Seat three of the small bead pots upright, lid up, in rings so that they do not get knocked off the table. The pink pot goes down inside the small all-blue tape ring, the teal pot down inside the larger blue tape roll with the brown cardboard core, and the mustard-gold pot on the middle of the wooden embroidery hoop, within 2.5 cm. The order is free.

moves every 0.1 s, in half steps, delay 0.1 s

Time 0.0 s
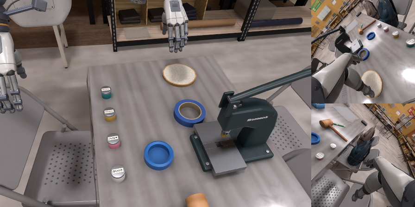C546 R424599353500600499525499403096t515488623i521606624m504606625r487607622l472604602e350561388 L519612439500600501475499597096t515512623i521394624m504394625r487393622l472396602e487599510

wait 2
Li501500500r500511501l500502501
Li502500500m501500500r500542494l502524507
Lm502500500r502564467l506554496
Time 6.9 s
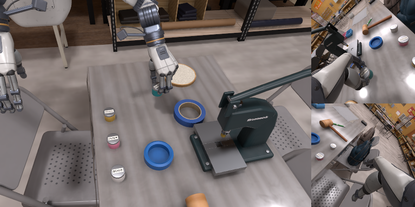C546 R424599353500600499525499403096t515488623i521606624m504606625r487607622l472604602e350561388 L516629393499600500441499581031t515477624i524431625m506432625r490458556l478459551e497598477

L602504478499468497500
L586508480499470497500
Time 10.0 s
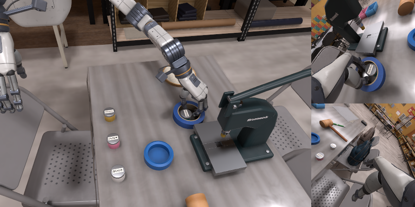C546 R424599353501600499525499403096t515488623i521606624m504606625r487607622l472604602e350561388 L540648386500600500414500551028t516474624i524431625m506432625r490459560l478459555e491602461

Lm500493500r500501505l500501503
Lt499504501m500493501
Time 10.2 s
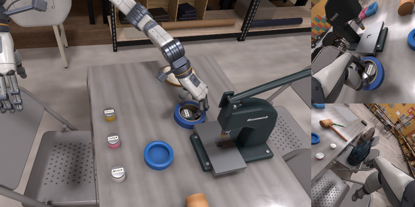C546 R424599353501600499525499403096t515488623i521606624m504606625r487607622l472604602e350561388 L540648386500600500414501551036t515477624i524426625m506427625r490460565l479461559e492602461

Lt499505501
L500494500t499506501m500494501
L500480500
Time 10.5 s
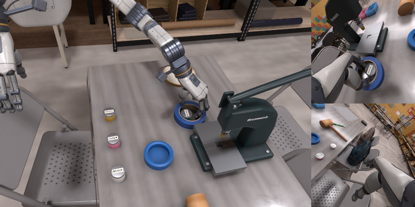C546 R424599353501600499525499403096t515488623i521606624m504606625r487607622l472604602e350561388 L540648386501600500414501551037t515477624i524426625m506426625r490460566l478461559e492602461

L496456499497500501500t500506500
L487432494495502503500t500501500m500500501
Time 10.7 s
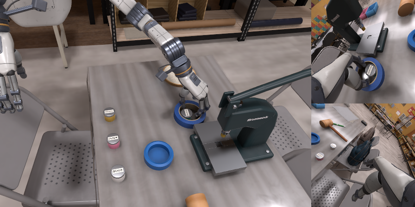C546 R424599353500600499525499403096t515488623i521606624m504606625r487607622l472604602e350561388 L540646386500600500414500551042t514481625i524426625m506422625r490460566l478461559e492602461

L464428482492502504500t501499500m500503500
L439438468492502504500t500497500m500504500
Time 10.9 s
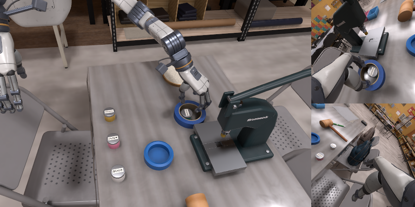C546 R424599353500600499525499403096t515488623i521606624m504606625r487607622l472604602e350561388 L539639385500600498414501552045t515484624i524426625m506421626r490460566l478461559e493600462

L417460458492502506500
L404482452490504505500t500499500
